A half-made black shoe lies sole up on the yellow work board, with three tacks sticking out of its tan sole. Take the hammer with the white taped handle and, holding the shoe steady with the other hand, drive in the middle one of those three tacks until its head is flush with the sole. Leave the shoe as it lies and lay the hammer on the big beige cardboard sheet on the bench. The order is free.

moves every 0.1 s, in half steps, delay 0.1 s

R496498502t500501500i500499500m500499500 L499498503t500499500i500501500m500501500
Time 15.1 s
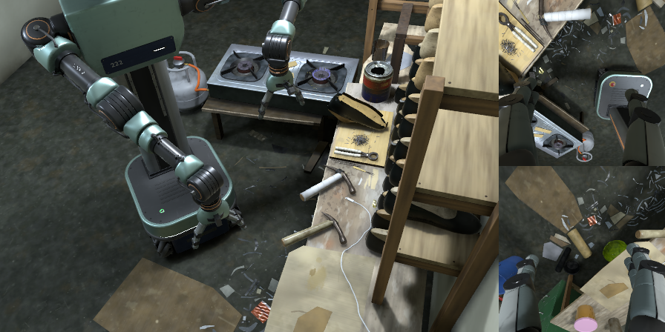C548 R451771428500600500591500542126t500425646i512574647m488574647e394690479 L502747533500600500409500458126t500575645i512426647m488426647e519668608

R496496505504502498500t500509500i500491500m500491500e496510502 L503500501500496500500t500491500i500509500m500509500e492540511
R490496507507508496500t500512500i500488500m500488500 L508506498500490500500t500488500i500512500m500512500e478600518
R483496516515516494500t500511500i500489500m500489500 L513518491500480500500t500489500i500511500m500511500
R478496523523522492500t500508499i500490499m500490499 L521528484501472502500t500492500i500511500m500511500
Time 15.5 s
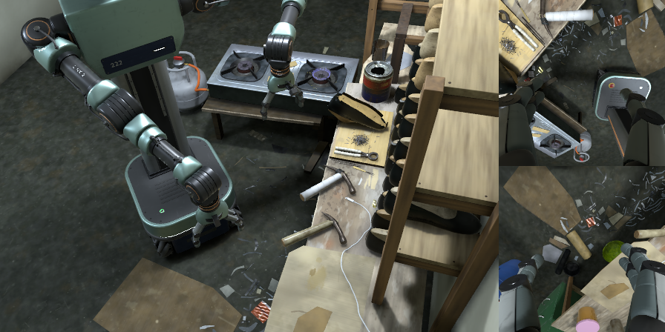C548 R450771429502600505593496537108t500436646i512562647m488562647e392696480 L504749532500600500413500451109t500564646i512438647m488438647e515686610

R474494527532530488500t500506500i500489500m500489500 L528538481502460504500t500493500i500511500m500511500
R469494530538538487500t500506500i500489500m500489500 L537546476502452504500t500494500i500511500m500511500
R464496535542540485500t500506500i500488500m500488500 L540552472501448502500t500494500i500511500m500511500
R464496535542542485500t500507500i500489500m500489500 L539552470501448502500t500494500i500511500m500511500
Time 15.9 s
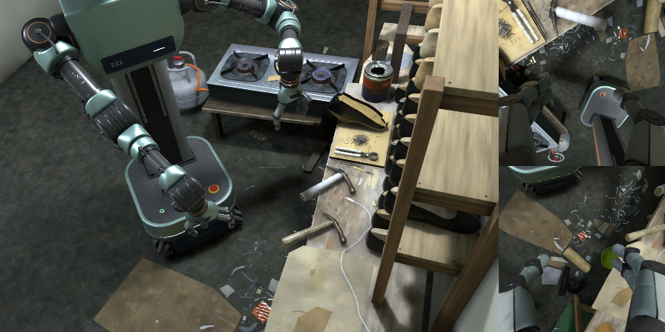C548 R444770436515595528598481511088t500444646i512549647m488549647e385706481 L511759527496600500432498427089t500556646i512450647m488450647e505710605

R466496534543542484500t500508500i500489500m500489500 L540552472501448502500t500493500i500511500m500511500
R469496532543540484500t500508500i500488500m500488500 L540552472501448502500t500492500i500510500m500510500
R472498528543540484500t500509500i500495500m500495500 L541552471501446502500t500491500i500505500m500505500
R477500521542540485500t500509500i500495500m500495500 L539550470501448502500t500491500i500504500m500504500
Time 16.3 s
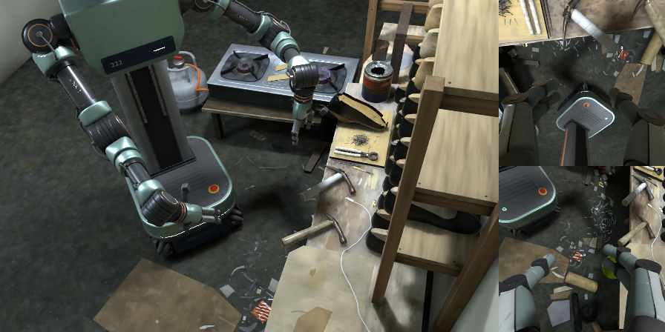C548 R439770442536581547593473476066t500453646i512537647m488537647e375717482 L519770521493600500464497407068t500547646i512462647m488462647e498721596

R479500516543542484500t500509500 L541552471501446502500t500491500
R483502511543542484500t500505500i500499500m500499500 L541552471501446502500t500501500i500502500m500502500
R485502510543542484500t500505499i500493499m500493499 L541550471501448502500t500495499i500507499m500507499
R485504510543542484500t500504500i500499500m500499500 L541550471499448503500i500501500m500501500
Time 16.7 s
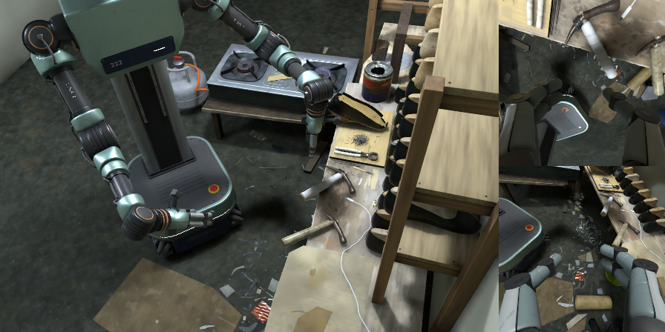C548 R436770445559560554578476442055t500462646i512534647m488534647e364724483 L528781515491600498501498400060t500542646i512465647m488465647e495726585

R485504510542540485500t500507499i500495499m500495499 L540550472499448503500t500492499i500504499m500504499
R487504509541540483500t500502500i500502500m500502500 L540550472501448502500t500498500i500497500m500497500
R488502511539538484500 L538548473501450502500
R490502510534534487500 L533540476501458502500
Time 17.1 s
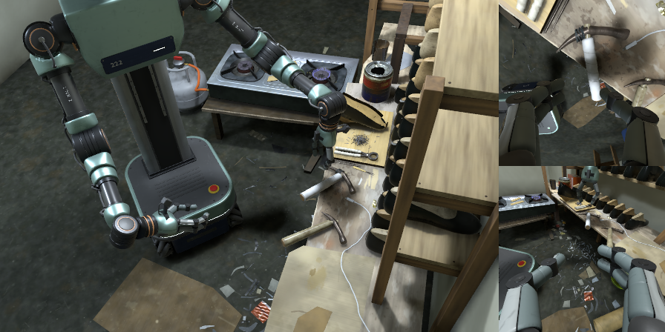C548 R434770447579538549556490418049t500466645i512533646m488533646e355731489 L536792509490599495537499407054t500536645i512465646m488465646e494727574

R491500509528528489500 L526532481501466502500i500499500m500499500
R492500506519518492500 L517520489500476500500
R495500503511510494500 L508510494500486500500
hold
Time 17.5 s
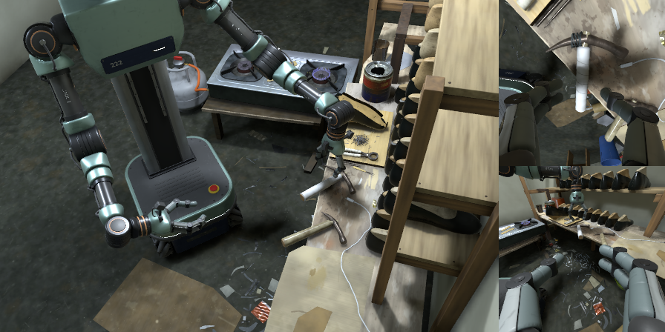C548 R433770448587526541543500410051t500465645i512534646m488534646e350735494 L540797506489599494553500415055t500536645i512464646m488464646e494726568

L500498500
hold
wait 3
R499496503 L499494503
hold
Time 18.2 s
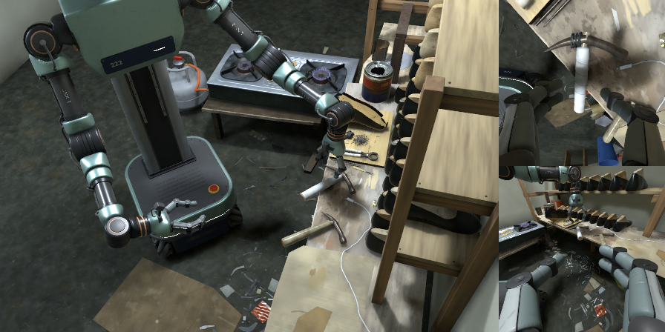C548 R433770448587526541542500409051t500465645i512534646m488534646e350735494 L541797506489599494553500415055t500536645i512464646m488464646e494726568

hold
hold
L505508504
L509522509t500495500i500504500m500504500
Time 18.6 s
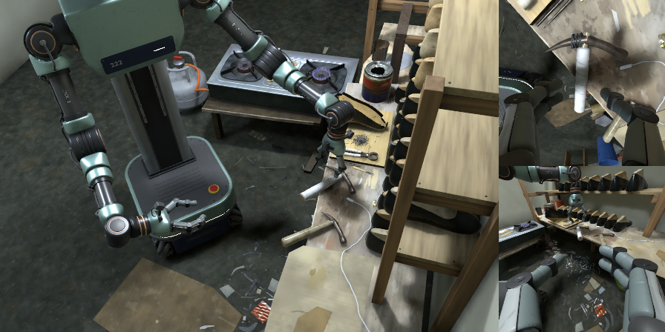C548 R433770448587526541543500410051t500465645i512534646m488534646e350735494 L541797506490599494553500415055t500536645i512464646m488464646e494726568

L514536513500502500500t500497500i500503500m500503500
L516544512t500493499i500505500m500505500
L515552515t500499500i500501500m500501500
L511552512t500501500
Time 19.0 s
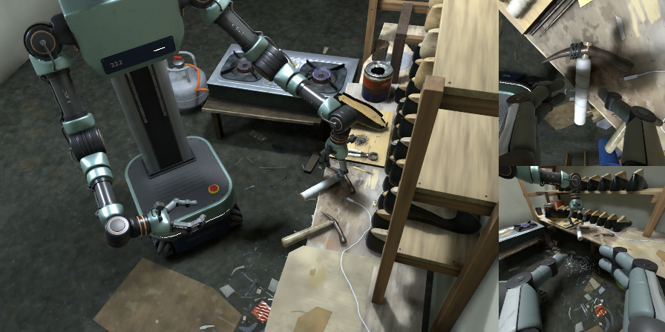C548 R433770448587526541543500409051t500465645i512534646m488534646e350735494 L544806509489599494553501415046t500531645i512468646m488468646e495724564

L506546508
L501536502
L500522500
L498512501
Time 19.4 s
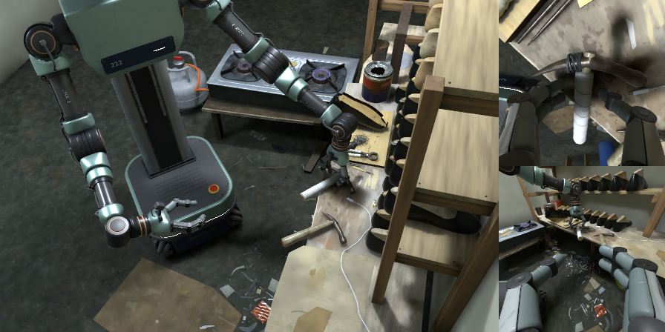C548 R433770448587526541543500409051t500465645i512534646m488534646e350735494 L545814509489599494553501415049t500533645i512468646m488468646e495723559

L498504501
hold
hold
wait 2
Lt500496500i500504500m500504500
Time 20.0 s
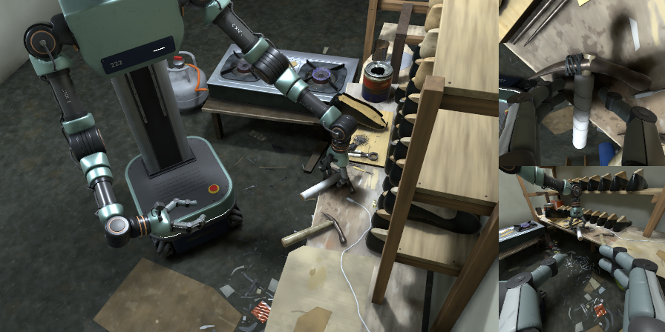C548 R433770448587526541543500410051t500465645i512534646m488534646e350735494 L545816509489599494553500415049t500533645i512468646m488468646e495722557

Li500505500m500505500
Lt500495500
Lt500495500i500505500m500505500
Lt500495500i500505500m500505500
Lt500496500i500505500m500505500
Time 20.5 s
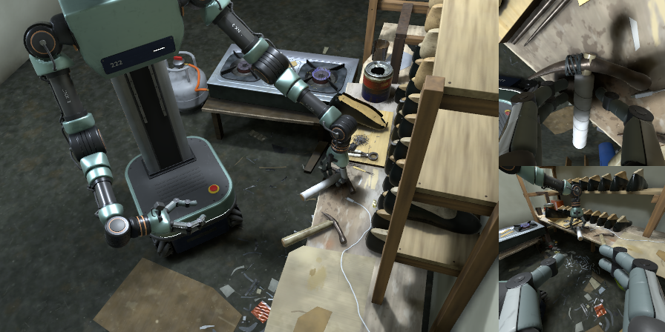C548 R433770448587526541543500410051t500465645i512534646m488534646e350735494 L545816509489599494553500415037t500527645i512473646m488473646e495722557

Lt500496500i500505500m500505500
Lt500496500i500505500m500505500
Lt500496500i500505500m500505500
Lt500501500i500505500m500505500
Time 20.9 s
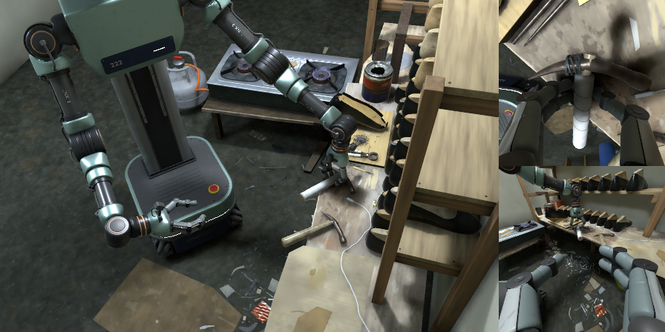C548 R433770448587526541543500410051t500465645i512534646m488534646e350735494 L545816509489599494553500415027t500523645i512479646m488479646e495722557

Li500505500m500505500
Lt500499500i500501500m500501500
Lt500488497i500505498m500505498
Lt500479493i500511496m500511496
Lt500475489i500516493m500516493
Lt500477490m500517493
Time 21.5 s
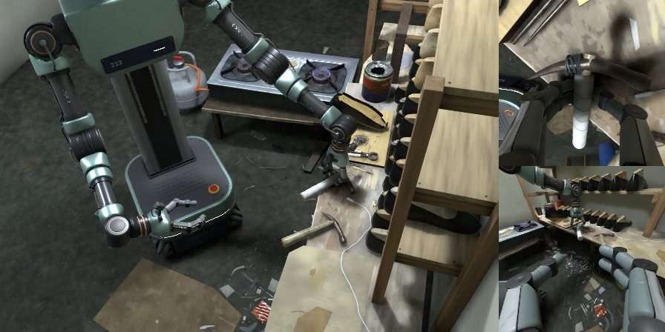C548 R433770448587526541543500409051t500465645i512534646m488534646e350735494 L545816509489599494553501415021t500520645i512483646m488482646e495722557

Lt500477490i500518493m500518493
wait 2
L500488500
L497478499
L490466494
L476458490498502501500
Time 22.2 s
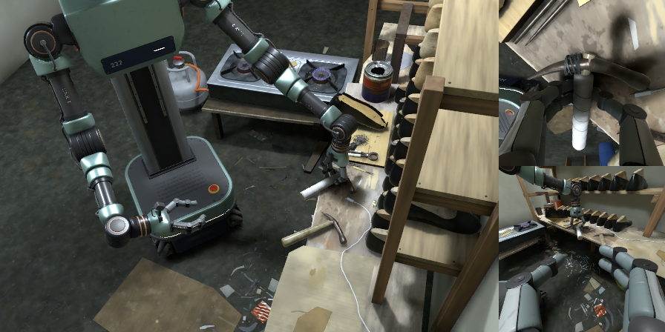C548 R433770448587526541543500410051t500465645i512534646m488534646e350735494 L545814509489599494553501415021t500520645i512483646m488482646e495724560

L459450479497504504500
L445450468496504505500
L428454459495502507500
L417460454495504507500
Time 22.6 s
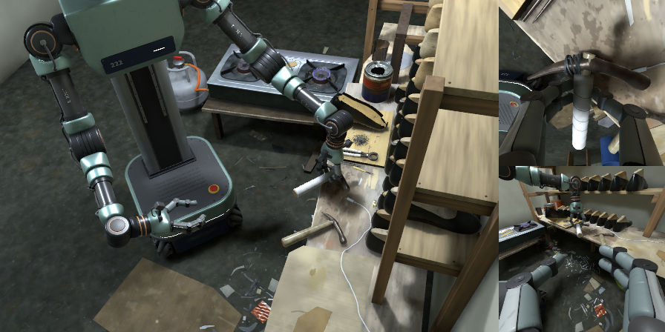C548 R433770448587526541543500410051t500465645i512534646m488534646e350735494 L536805504487599492551500414021t500520645i512483646m488482646e491728566

L412462449496504509500
L411462448496504509500
L413462447496504509500
L412464449495504507500
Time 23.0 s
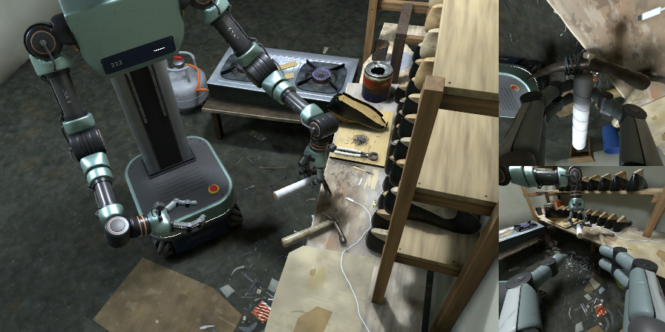C548 R433770448587526541543500410051t500465645i512534646m488534646e350735494 L518798493481598490549501413021t500520645i512483646m488482646e483732564

L412464449495504507500
L413464451495504507500
L412462449496504509500
L412464449496504509500
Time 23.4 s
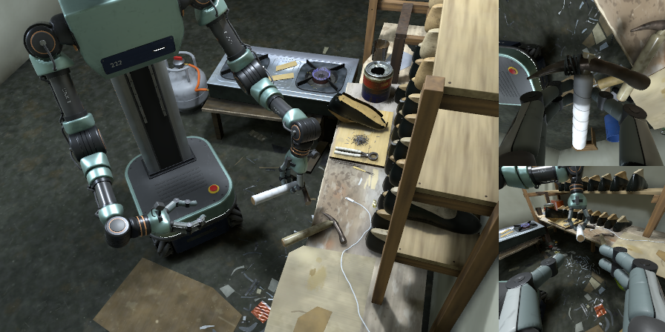C548 R433770448587526541543500410051t500465645i512534646m488534646e350735494 L501791483475596488546500411021t500520645i512483646m488482646e474735558

L411464448494504510500
L415464450495504507500
L425466456495504507500
L435470462497504506500
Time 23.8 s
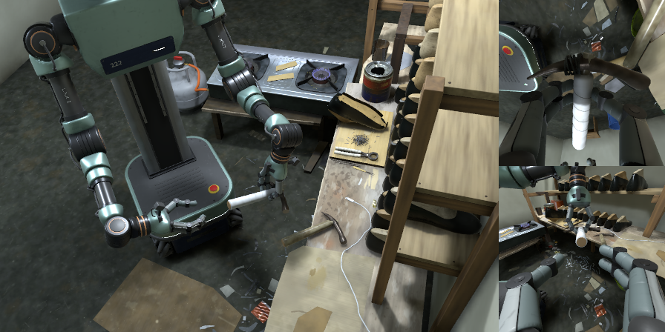C548 R433770448587526541543500410051t500465645i512534646m488534646e350735494 L483785472469594486544501410021t500520645i512483646m488482646e464736551

L452478473496502505500
L468484483
L485490492498500501500
hold
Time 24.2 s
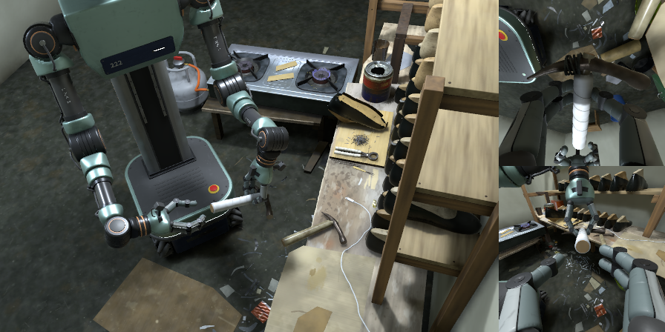C548 R433770448587526541543500410051t500465645i512534646m488534646e350735494 L474781467467593484543500410021t500520645i512483646m488482646e460736548

hold
R511500508t500504500i500496500m500496500
R523504513t500506499
R542512523t500503500i500497500m500497500
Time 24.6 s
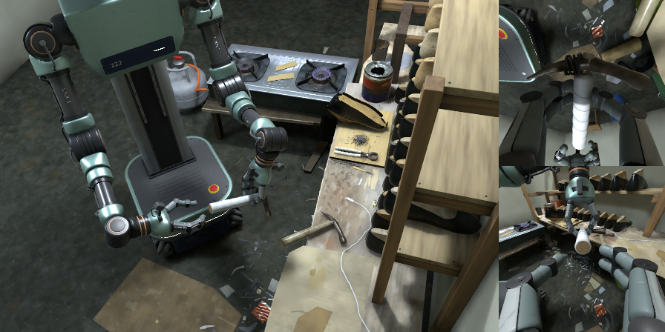C548 R434771448587526541543500410048t500467645i512532646m488532646e352735495 L474781467466593484543500409021t500520645i512483646m488482646e460736547

R556516529t500506499i500495499m500495499
R574520538t500499500i500499500m500499500
R580522539
R577522538
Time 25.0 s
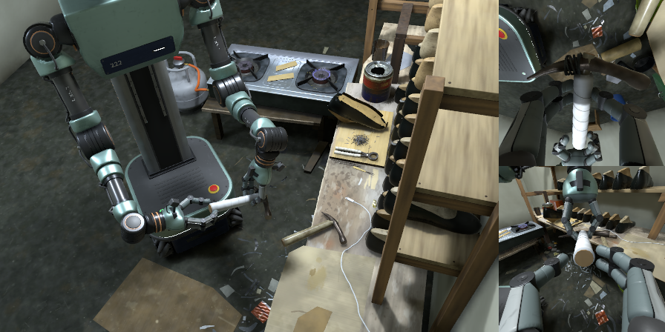C548 R447774454587526541543500410041t500471645i512529646m488529646e361733497 L474781467466593484543500409021t500520645i512483646m488482646e460736547

R568518534
R549512524m500501500
R534508518
R520504512
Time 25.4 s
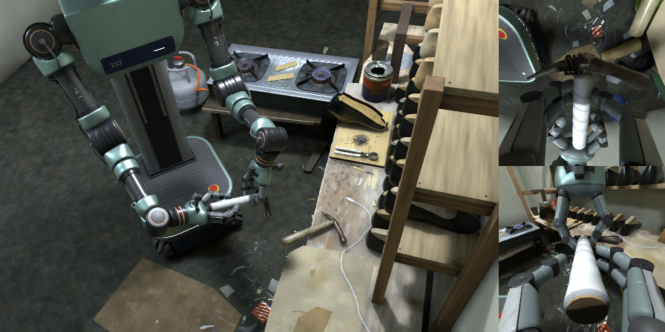C548 R458778460587526541543500410043t500469645i512529646m488529646e367731497 L474781467466593484543500409021t500520645i512483646m488482646e460736547

R511502508
R505500504
hold
L498496501
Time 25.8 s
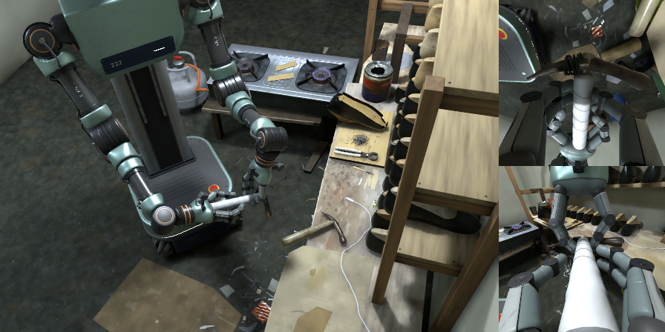C548 R462779461587526541542500409043t500469645i512529646m488530646e369730496 L474781467466593484543500410021t500520645i512483646m488482646e460736547

hold
Rt500503500i500496500m500496500
Rt500504500i500495500m500495500
hold
Rt500504500i500495500m500495500
Rt500504500i500496500m500496500
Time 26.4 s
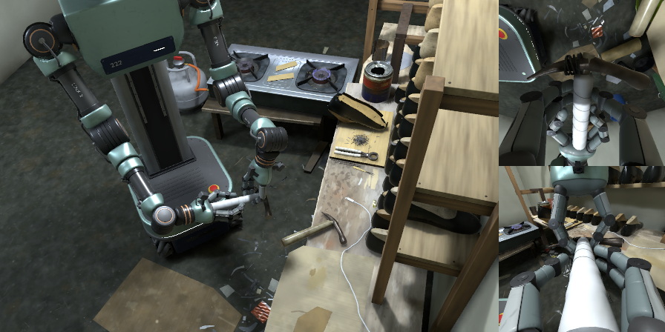C548 R462779461587526541543500409035t500473645i512525646m488526646e369730497 L474781467466593484543500410021t500520645i512483646m488482646e460736547

Ri500496500m500496500
Rt500503500i500496500m500496500
Rt500503501i500495500m500496500
Rt500503501i500501500m500496500
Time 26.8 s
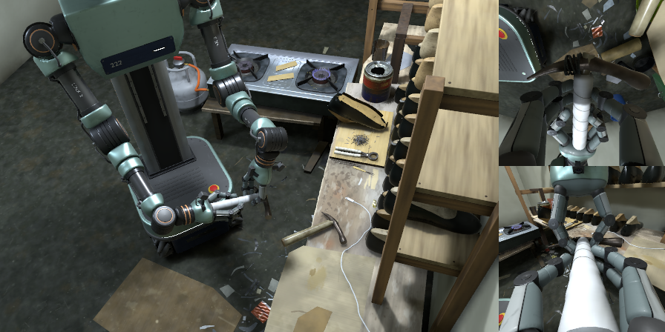C548 R462779461587526541542500409026t500477645i512521647m488520646e369730496 L474781467466593484543500410021t500520645i512482646m488482646e460736548

Rt500504501i500501500m500495501
Rt500505500m500501500
Rt500506500m500501500
Rt500501500i500499500m500497499
Rt500509497i500492498m500489497
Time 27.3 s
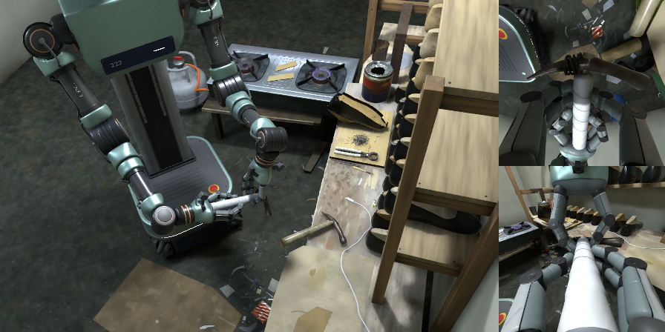C548 R462779461587526541543500409022t500481646i512522647m488520647e369730497 L474781467466593484543500410021t500520645i512483646m488482646e460736547

Rt500517492i500485495m500482494
Rt500523488i500481493m500479492
hold
Rm500480492
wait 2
L498498501t500488496i500509497m500509497
Lt500501500i500501500m500501500
Lt500501500i500499500m500499500
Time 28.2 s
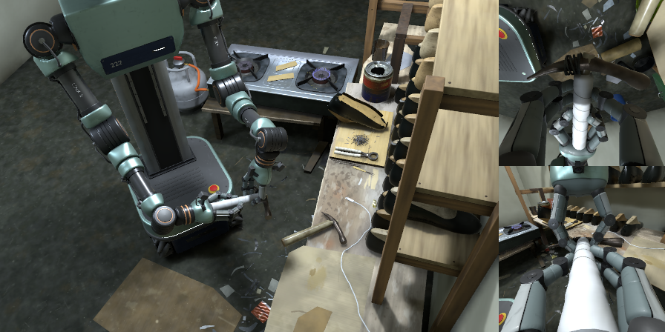C548 R462779461587526541542500409018t500483645i512520646m488518647e369730497 L474781467466593484543500409023t500521645i512482647m488482646e460736547

Lt500502500i500497500m500497500
Lt500503500i500496500m500496500
Lt500508500i500491500m500491500
Lt500516500i500483500m500484500
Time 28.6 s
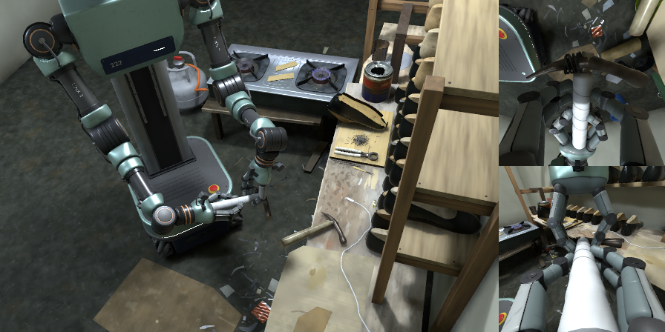C548 R462779462587526541543501409018t500483645i512520646m488518647e369730497 L474781467466593484543500409032t500526646i512477647m488477647e460736547

Lt500522500i500477500m500478500
Lt500526500i500474500m500474500
Lt500518500
hold
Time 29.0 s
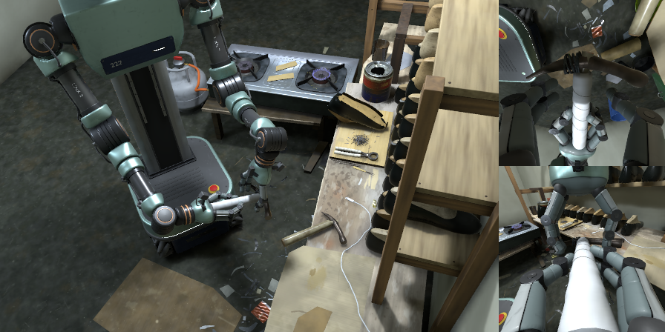C548 R462779462587526541543501410018t500483645i512520646m488518647e369730497 L474781467466593484543500409079t500550646i512453647m488453647e460736547

hold
hold
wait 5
L501492502
L501484502501500502500
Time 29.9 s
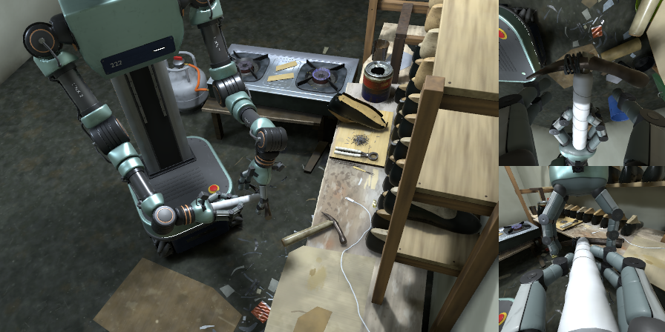C548 R462779462587526541543501409018t500483645i512520646m488518647e369730497 L474781467466593484543500409092t500555646i512447647m488447647e460736548

L505470504
L512454510503500501500
L525444514499502498500
L542442516490504494500
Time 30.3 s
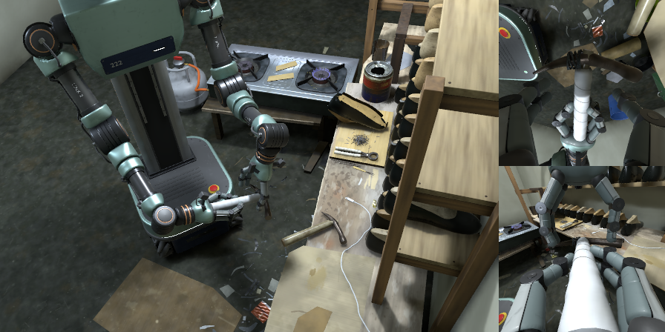C548 R462779461587526541543501410018t500483645i512520646m488518647e369730497 L476774468466593485543501409092t500555646i512447647m488447647e463735547

L562454531484510486500
L580474553480520479500
R496494502504500498500 L590500572480526475500
R494492501509500500500 L591522583485530476500
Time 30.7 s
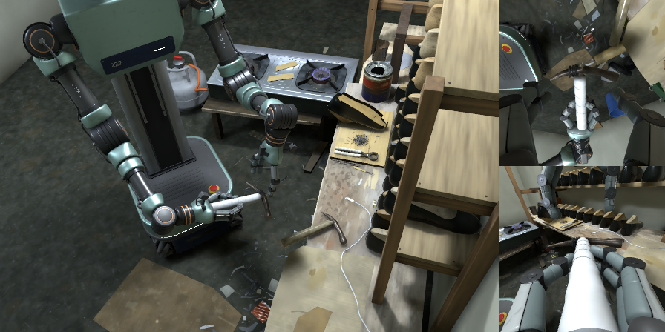C548 R462779462587526541543501410018t500483645i512520646m488518647e369730496 L489767475474594477533486406092t500555646i512447647m488447647e474736560

R488488499521500500500 L593532589491530475500
R481484499532500501500 L596530587493530474500
R472482499542500503500 L605524587490532473500
R468478499550500501500 L610514584489534470500
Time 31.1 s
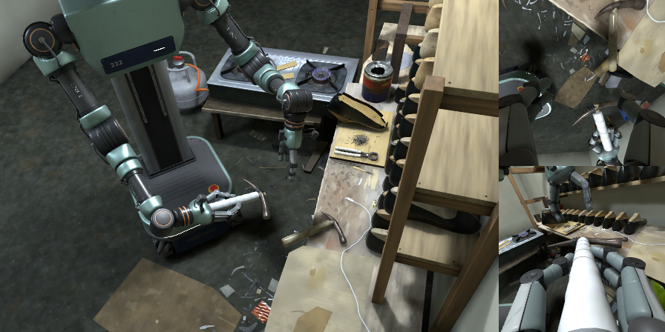C548 R460778461587522544542513410018t500483645i512520646m488518647e368729494 L507773491485596475512477403092t500555646i512447647m488447647e484734576

R466476500555500500500 L609506582488538468500
R466476500560500502500 L602500582485544467500
R466476500558500503500 L591500583486546469500
R468476499558500503500 L588508589489544470500
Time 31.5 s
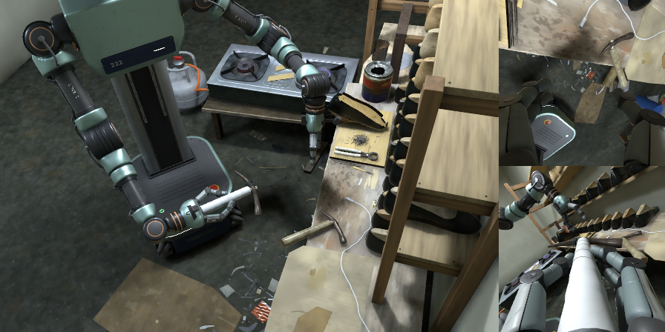C548 R453773461587503550541551425018t500483645i512520646m488518647e366725486 L532775509499595468475468409092t500555646i512447647m488447647e503713604

R469480501557500501500 L586516590491538471500
R471478502557500501500e499482476 L593518593494532472500
R472480503557500501500e489506501 L590514584497524472500
R472482503558500503500e486516512 L581508572498518474500
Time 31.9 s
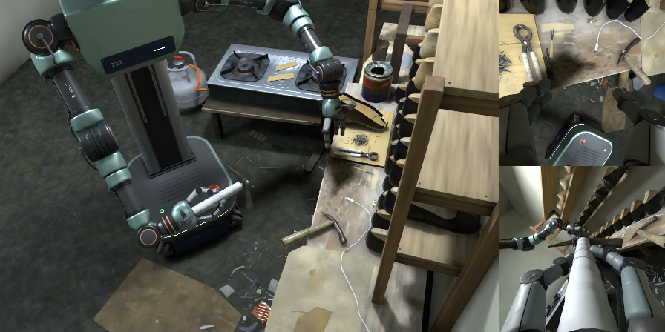C548 R447769460587486547539578451018t500483645i512520646m488518647e366722482 L550779528508592462446472420092t500555646i512447647m488447647e511691615

R474482502560500502500e486518516 L567502557499512476500
R477482503559500500500e479534538 L547498541500508482500
R478484505555500500500e473548555 L527496524499504489500
R480486504548500502500e471544556 L510496510500502496500
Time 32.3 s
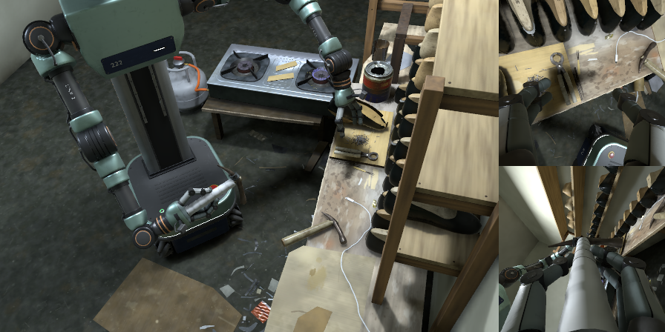C548 R442766460588470538537592487018t500483645i512520646m488518647e361729489 L563780538518590460436480425092t500555646i512447647m488447647e514682615

R483486502539500502500e478532543
R488488502527500499500e486518530
R492490502517500498500
hold
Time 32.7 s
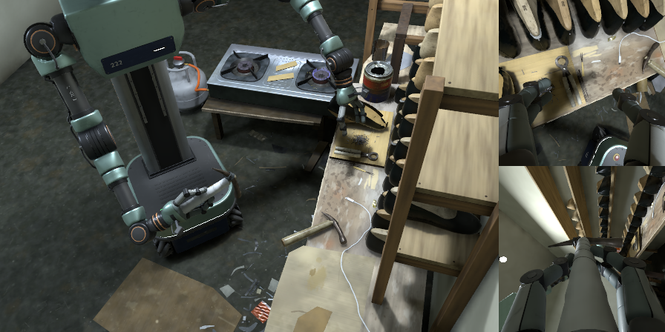C548 R440764460588464530535593510018t500483645i512520646m488518647e358734496 L564780539519590460436481426092t500555646i512447647m488447647e514682615

hold
hold
hold
L496496502
L495496503
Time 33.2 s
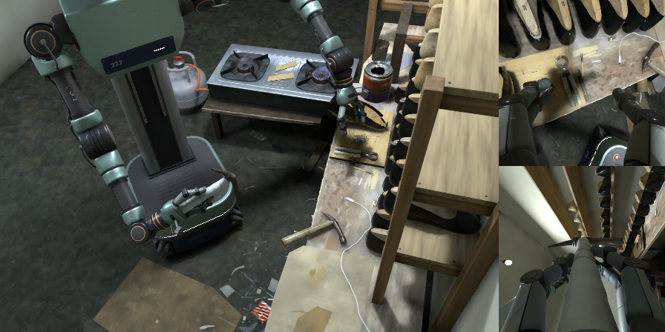C548 R440764460588463529535593511018t500483645i512520646m488518647e358734496 L564780539519590460436481426092t500555646i512447647m488447647e514682615

hold
hold
hold
L497496499
L495498498497500499500
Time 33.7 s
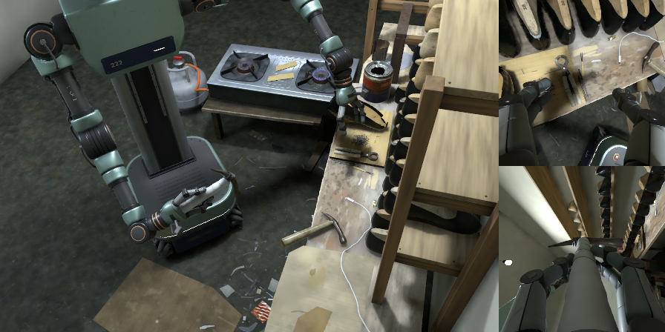C548 R440764460588463529535593511018t500483645i512520646m488518647e358734496 L564780539519590460436481426092t500555646i512447647m488447647e514681615

L491500496493502499500
L487502493487502498500
L485504490481502499500
L485506490478500496500
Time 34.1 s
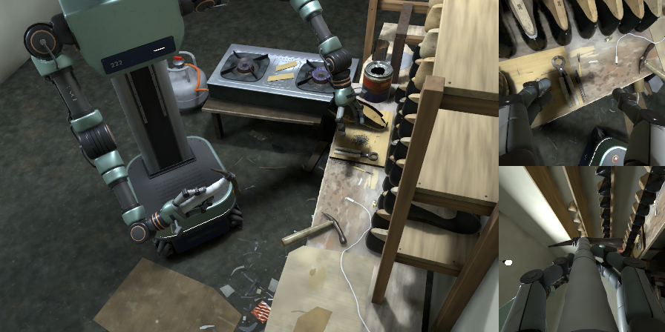C548 R440764460588463529535593511018t500483645i512520646m488518647e358734496 L562780537519587455435477428092t500555646i512447647m488447647e514682616

L488506495476498493500
L491504500474496489500
L500502509474490485500
L509500522476484481500
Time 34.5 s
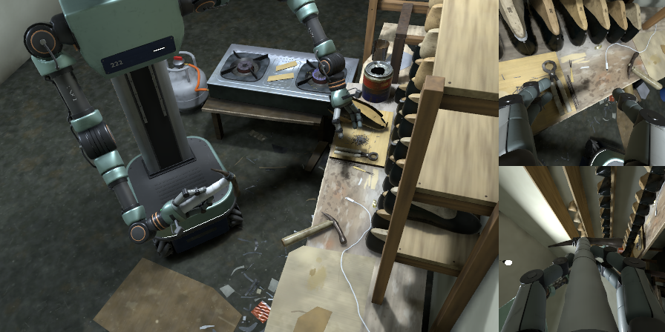C548 R440764460588463529535593511018t500483645i512520646m488518647e358734496 L561782536525577441435468431092t500555646i512447647m488447647e511683619

L518500538481480476500
Rt500521490i500481493 L525500555486476473500
L530502570493472470500
L531500583500468470500
